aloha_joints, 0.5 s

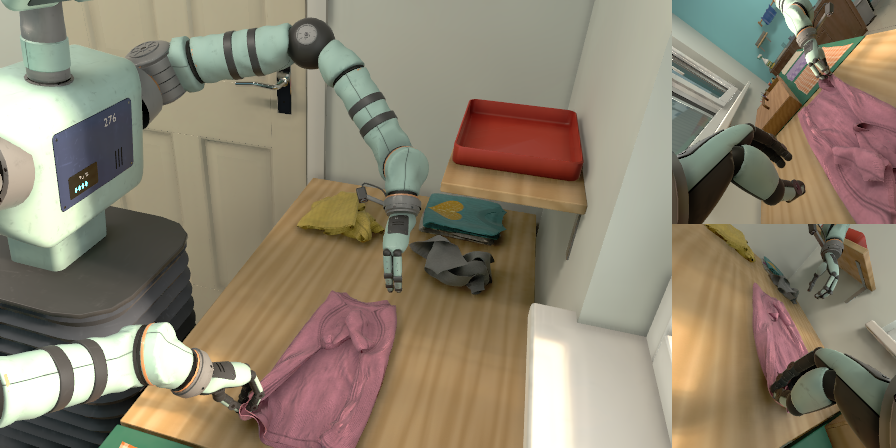R joints 59 73 -83 124 38 -36 60, 419 -171 41, 6 6 -100, 72 69 9, 0, tips 13 40 101, 19 44 104, 4 48 104. L joints 110 42 -132 74 10 38 62, 593 96 133, 12 -13 -98, -14 98 -14, 28, tips 12 -19 105, 17 -59 105, 3 -59 105. Torso joints 228. Base. Camera 719 -689 723, -24 82 -52, 95 30 2
[1.916, 0.735, -2.304, 1.285, 0.168, 0.667, 1.081, 0.34, 0.012, -0.019, 0.105, 0.017, -0.059, 0.105, 0.003, -0.059, 0.105, 1.026, 1.271, -1.441, 2.165, 0.662, -0.634, 1.050, 0.00, 0.013, 0.040, 0.101, 0.019, 0.044, 0.104, 0.004, 0.048, 0.104, 0.228, 0.000, 0.000, 0.000]

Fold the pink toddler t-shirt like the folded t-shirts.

[1.913, 0.733, -2.304, 1.282, 0.168, 0.667, 1.080, 0.35, 0.013, -0.019, 0.105, 0.017, -0.059, 0.105, 0.003, -0.059, 0.105, 0.860, 1.263, -1.369, 2.245, 0.489, -0.779, 1.264, 0.00, 0.014, 0.052, 0.096, 0.017, 0.034, 0.099, 0.004, 0.043, 0.102, 0.228, 0.000, 0.000, 0.000]
